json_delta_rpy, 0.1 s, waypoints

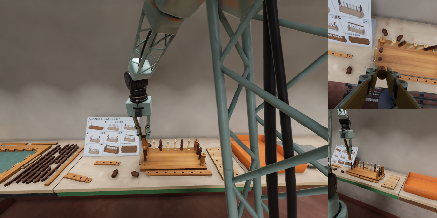R 639 87 1102, 12 -7 -99, -34 -94 2, 25. Base. Head -21 20. Camera 67 177 1482, 88 -34 -34, -36 -93 0

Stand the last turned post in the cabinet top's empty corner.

{"arm": {"position": {"x": -4.2, "y": 12.2, "z": -12.5}, "rotation": {"roll": 1.3, "pitch": 0.3, "yaw": 0.1}, "grip": 0.00}, "base": {"forward": -0.1, "left": -0.5, "turn_left": 0.0}, "head": {"pan": 0.4, "tilt": 0.0}}
